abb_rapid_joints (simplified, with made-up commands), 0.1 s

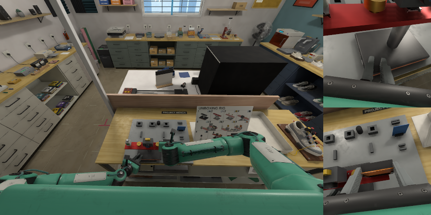R joints 49 25 -97 122 6 -97 -82, 435 -36 204, 64 -1 -77, -2 -100 0, 68. L joints 21 49 -90 107 -48 -44 -80, 398 163 42, 75 -36 -55, -43 -90 -1, 14. Torso joints 919. Base. Head 1 47. Camera 130 2 850, 68 1 -73, 2 -100 0
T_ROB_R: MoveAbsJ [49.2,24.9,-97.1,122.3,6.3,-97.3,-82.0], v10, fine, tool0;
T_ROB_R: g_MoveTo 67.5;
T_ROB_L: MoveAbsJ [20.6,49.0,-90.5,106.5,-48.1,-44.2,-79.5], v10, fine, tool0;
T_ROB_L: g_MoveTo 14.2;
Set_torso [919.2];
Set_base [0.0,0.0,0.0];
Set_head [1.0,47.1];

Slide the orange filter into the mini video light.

T_ROB_R: MoveAbsJ [49.3,25.2,-96.7,122.3,7.1,-96.7,-82.1], v30, fine, tool0;
T_ROB_R: g_MoveTo 57.6;
T_ROB_L: MoveAbsJ [20.9,48.8,-90.8,106.0,-46.6,-44.2,-80.5], v60, fine, tool0;
Set_torso [917.9];
Set_head [1.0,47.0];
